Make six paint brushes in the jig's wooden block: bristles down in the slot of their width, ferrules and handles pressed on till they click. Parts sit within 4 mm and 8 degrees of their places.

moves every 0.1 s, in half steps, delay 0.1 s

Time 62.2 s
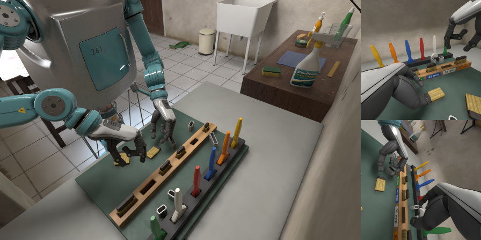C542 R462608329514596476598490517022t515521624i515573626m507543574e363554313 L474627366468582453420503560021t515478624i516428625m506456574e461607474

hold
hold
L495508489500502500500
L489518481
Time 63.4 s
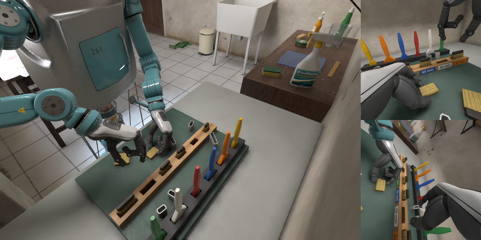C542 R462608329514596476598490517022t515521624i515573626m507543574e364555313 L471636361466581453421503561017t516476625i515432625m506456575e458607471

Lt501482495i502515496
Li502513497m500500497
R495498496503502500500 L503500500t500484496m500500497
R465494481511510505500 L503486500499502496500m500500497
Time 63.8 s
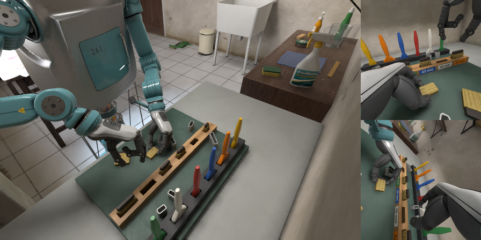C542 R461608329513596476598490516022t515521624i515573626m507543574e363554313 L471636361466582453421503561014t516474624i516433625m506456571e458607471

R429490461521518510500 L506470501500504490500t500488497i501511497m500500497
R410488455527524511500 L508468501501510484500t500493499i500507499m500500497
R409488456527524511500 L514476502504516478500t500495499i500505499m500500497
R420490463524520510500 L518482502503520473500m500500497
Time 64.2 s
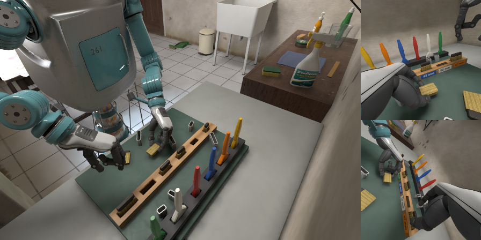C542 R444606321504600492600496500022t515521624i515573626m507543574e350536315 L473630361473586456426511567015t515474624i515432625m506456567e462606471

R435492470518516509500 L518484502504522471500m500500497
R463494485511510505500 L518484502503522469500t501494499m500499498
R487498495 L519484503503522469500e543480506
L518486502504522471500
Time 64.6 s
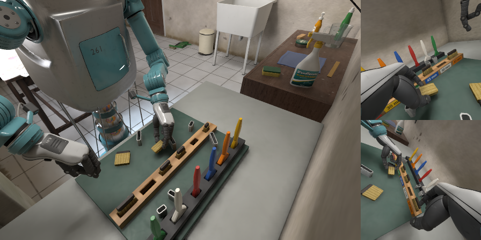C542 R435604317500600501600500492022t515521624i515573626m507543574e345526319 L478627362486591462442524578015t515474624i515432625m506455564e470602472

L519486503504522471500
L517486503504522471500
L518484505504522471500
L518486502504522471500
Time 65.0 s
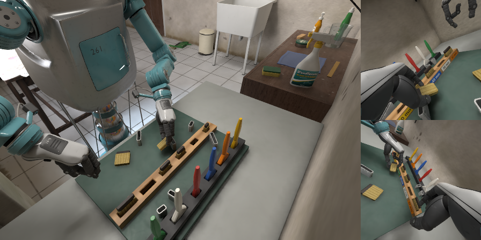C542 R435604317500600501600500492022t515521624i515573626m507543574e346527319 L482624363501594466462532587015t515474624i515432625m506455564e478598473

L519486503503522469500
L518486505503522469500
L518486505504522471500
L517488503502522472500
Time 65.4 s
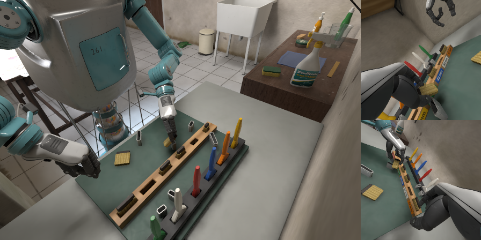C542 R435604317500600501600500492022t515521624i515573626m507543574e346527319 L487621364517593467484536592015t515474624i515432625m506455564e484593474

L519488503504524471500
L518492505504522471500
L518494505504522471500
L518498505504522471500
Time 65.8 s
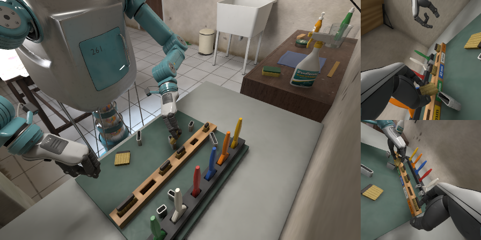C542 R435604317500600501600500492022t515521624i515573626m507543574e346527319 L491619365531588465508534594015t515474624i515432625m506455564e490588476

L519500503504522471500
L519500503503522469500
L518500505503522469500
L519502506504522471500
